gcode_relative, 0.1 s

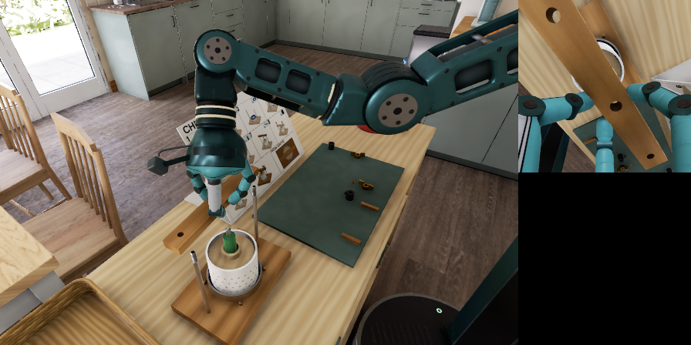R 647 53 256, 4 -5 -100, 3 -100 5, 34, tips 0 -21 148, 30 17 152, -17 10 148. Base. Camera 542 436 626, 7 -79 -61, -100 -7 -3

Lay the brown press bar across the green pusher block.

G91 G1 X-4.0 Y2.2 Z-2.2 A0.3 B-0.1 C0.0 S19.1
